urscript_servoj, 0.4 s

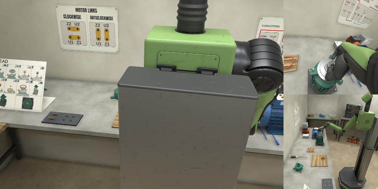R joints 30 8 85 -75 36, 660 -224 198, 16 23 -96, 85 -53 2, 18, tips 17 24 107, 17 70 108, 6 44 74, -10 40 66. Torso joints 848. Base. Camera -527 6 767, 88 15 -46, 18 -98 2
servoj([0.5251, 0.1400, 1.4845, -1.3116, 0.6205])
rq_move(206)
set_thumb([0.017, 0.024, 0.107])
set_index([0.017, 0.070, 0.108])
set_middle([0.006, 0.044, 0.074])
set_ring([-0.010, 0.040, 0.066])
set_torso([0.848])
set_base([0.000, 0.000, 0.0000])

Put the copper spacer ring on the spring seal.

servoj([0.4525, 0.1436, 1.6896, -1.2918, 0.6166])
rq_move(204)
set_thumb([0.016, 0.023, 0.107])
set_middle([0.006, 0.043, 0.073])
set_base([0.000, 0.000, -0.0001])
